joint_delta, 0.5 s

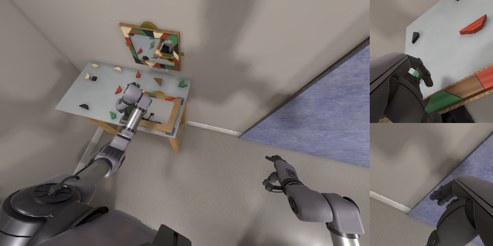R joints -7 56 128 -141 72 -148, 397 -306 140, 0 0 -100, 100 0 0, 96, tips 15 -12 123, 26 105 124, 5 106 125, -16 106 122, -40 102 103. L joints 14 21 83 -16 -107 99, 426 522 40, -1 0 -100, 34 -94 0, 26, tips 16 -18 109, 23 -74 110, 5 -43 74, -11 -40 66, -27 -37 59. Torso joints 528. Base. Head 25 67. Camera 213 24 757, 35 16 -92, 42 -91 0

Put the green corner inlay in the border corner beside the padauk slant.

R501500499500500500500 L501500499500500500499t500500500i500501500m500500500r500499499l500500499 B497548383 E500500
